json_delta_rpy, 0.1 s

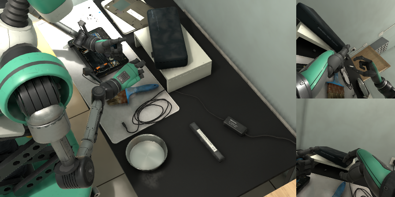R 533 52 146, 57 48 -67, 79 -7 61, 32, tips 15 23 125, 24 70 125, 6 70 125, -10 40 66, -21 39 59. L 506 148 129, -12 -99 3, -99 12 -3, 0, tips 67 -94 80, 23 -42 59, 5 -41 60, -12 -35 51, -29 -44 57. Camera 126 -988 1412, 24 56 -79, 88 -47 -6

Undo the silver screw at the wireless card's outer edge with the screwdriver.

{"right": {"position": {"x": 0.0, "y": 0.1, "z": 0.0}}, "left": {"position": {"x": 4.0, "y": 0.0, "z": -1.0}, "rotation": {"roll": 0.2, "pitch": -0.2, "yaw": 4.2}}}
